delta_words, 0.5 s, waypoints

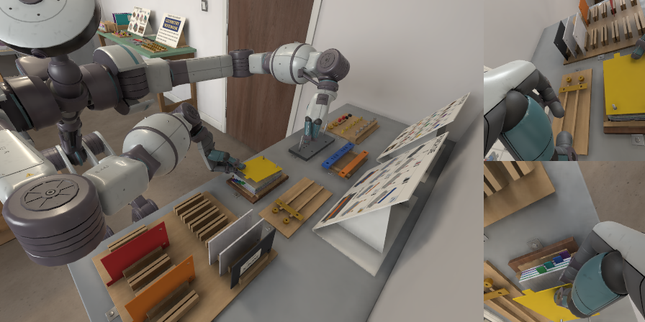R 24 520 623, 96 18 -21, -14 97 19, 0, tips 22 48 153, 26 64 155, 9 56 78. L 255 423 677, 0 100 0, 30 0 95, 12, tips 24 -35 133, 26 -81 135, 8 -54 93. Base. Camera 584, 4 62 79, 100 -6 0

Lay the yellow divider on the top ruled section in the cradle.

R right 1 up 3 tipnear 3 tipleft 2 open 1t501505499i500496499m500500500 L right 0 close 1t500500500i500500500m500499499 B500500500
